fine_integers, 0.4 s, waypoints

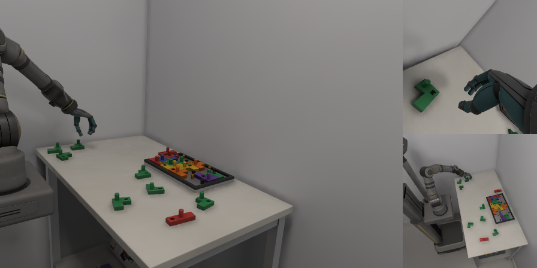R 407 288 84, 8 -1 -100, 100 -5 8, 23, tips 12 22 105, 20 57 105, 6 57 105. Base. Camera -58 -972 435, 64 73 -25, 76 -64 7
40667,28750,8374,22261,21259,771,2296,1233,2156,10484,1992,5679,10529,567,5744,10514,0,0,0

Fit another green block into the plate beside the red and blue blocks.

31992,35741,6293,20834,22711,935,2293,1249,2151,10481,1990,5686,10528,564,5751,10511,0,1,1
